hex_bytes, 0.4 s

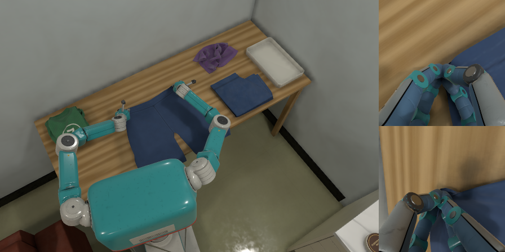R -72 1532 1097, -19 71 68, -31 61 -73, 0, tips 0 -6 124, 1 0 126, 0 7 128, -10 0 126. L -381 1529 915, -6 66 75, 81 -41 42, 0, tips 0 6 122, 4 0 125, 0 -6 125, -10 0 119. Base. Camera 2351, 0 88 47, 100 0 0

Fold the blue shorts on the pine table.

7687918BB89E7D27F1FFF8008008008008008008008008008008008008C27EA8B07E486E80EFFF800800800800800800800800800800800800800800800
